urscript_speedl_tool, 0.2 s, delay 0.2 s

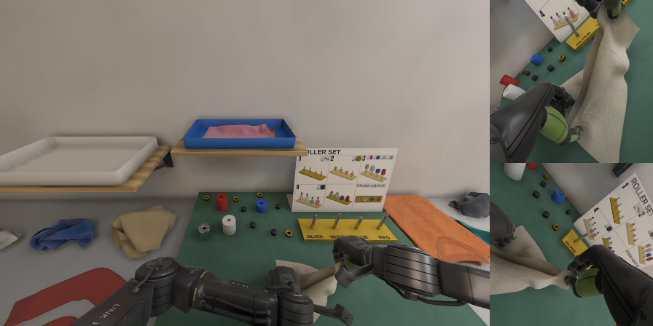R 279 505 258, 14 99 1, -14 1 99, 0, tips 17 44 122, 21 58 126, 4 53 124, -13 49 122, -28 51 109. L 121 597 224, 1 100 1, -13 1 -99, 44, tips 15 -18 124, 21 -76 125, 4 -79 125, -12 -77 122, -27 -79 109. Base. Head 0 32. Camera 612, 0 52 85, 100 0 0

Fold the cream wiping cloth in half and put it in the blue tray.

speedl(in_tool([0.000, 0.000, 0.000, 0.00, 0.00, 0.00]), a=5) # right
rq_move(255) # right
set_thumb([0.000, 0.000, 0.000]) # right
set_index([0.000, 0.000, 0.000]) # right
set_middle([0.000, 0.000, 0.000]) # right
set_ring([0.000, 0.000, 0.000]) # right
set_little([0.000, 0.000, 0.000]) # right
speedl(in_tool([-0.002, 0.008, 0.000, 0.00, 0.00, 0.00]), a=5) # left
rq_move(230) # left
set_thumb([0.010, -0.110, -0.035]) # left
set_index([0.000, 0.055, -0.010]) # left
set_middle([0.003, 0.029, -0.005]) # left
set_ring([0.000, 0.000, 0.000]) # left
set_little([0.000, 0.000, 0.000]) # left
set_base([0.000, 0.000, 0.00])
set_head([0.00, 0.00])
